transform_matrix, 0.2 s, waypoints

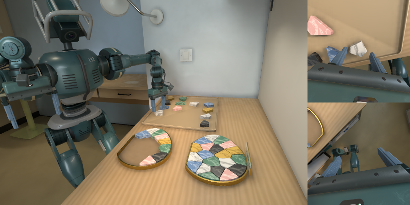R 340 -257 229, 0 0 -100, 0 -100 0, 110. L 280 340 46, -1 -1 -100, -4 -100 1, 67. Base. Camera 980 -355 444, -68 64 -35, 70 71 -7
right matrix: 1.000 0.000 -0.001 0.340 0.000 -1.000 0.000 -0.257 -0.001 0.000 -1.000 0.229; gripper: 0.110
left matrix: 0.999 -0.041 -0.012 0.280 -0.041 -0.999 -0.010 0.340 -0.011 0.010 -1.000 0.046; gripper: 0.067
base: 0.000 0.000 0.000

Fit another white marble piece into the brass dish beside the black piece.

left matrix: 0.999 -0.042 -0.008 0.280 -0.042 -0.999 -0.002 0.340 -0.008 0.002 -1.000 0.036
